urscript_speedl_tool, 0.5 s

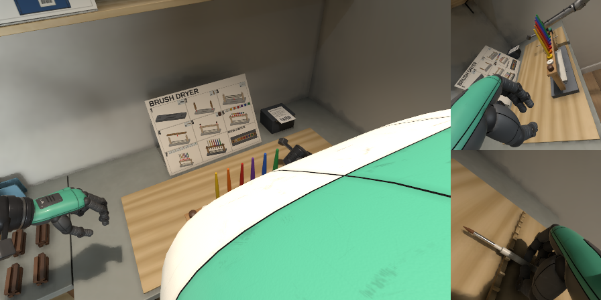R 316 752 692, 19 98 11, 88 -22 42, 0, tips 18 35 105, 19 55 107, 6 44 71, -10 40 63, -21 40 57. L -320 513 337, 22 97 11, -68 23 -70, 22, tips 15 -28 124, 24 -65 125, 7 -65 125, -10 -40 66, -21 -39 60. Base. Camera 763, -3 66 75, 100 5 0

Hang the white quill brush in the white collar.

speedl(in_tool([0.001, 0.006, -0.030, 0.00, 0.00, 0.00]), a=5) # right
rq_move(254) # right
set_thumb([-0.001, 0.002, 0.000]) # right
set_index([0.001, -0.003, 0.001]) # right
set_middle([0.000, 0.000, -0.009]) # right
set_ring([0.000, 0.000, -0.009]) # right
set_little([0.001, 0.002, -0.005]) # right
speedl(in_tool([0.000, 0.000, 0.000, 0.00, 0.00, 0.00]), a=5) # left
rq_move(194) # left
set_thumb([0.000, 0.000, 0.000]) # left
set_index([0.000, 0.000, 0.000]) # left
set_middle([0.000, 0.000, 0.000]) # left
set_ring([0.000, 0.000, 0.000]) # left
set_little([0.000, 0.000, 0.000]) # left
set_base([0.000, 0.000, 0.000])
